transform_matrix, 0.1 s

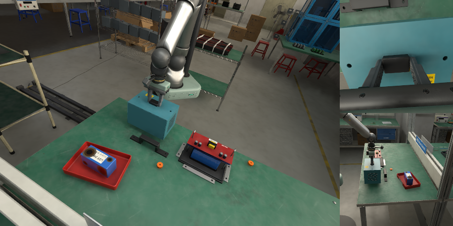R 339 -235 181, 0 0 -100, -75 -67 0, 48. Base. Camera 949 -491 662, -67 39 -63, 37 91 17
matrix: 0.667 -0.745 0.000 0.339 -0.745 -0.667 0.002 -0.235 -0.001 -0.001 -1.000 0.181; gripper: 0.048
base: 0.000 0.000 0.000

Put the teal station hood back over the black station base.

matrix: 0.666 -0.746 0.001 0.340 -0.746 -0.666 0.002 -0.235 -0.001 -0.002 -1.000 0.197; gripper: 0.037
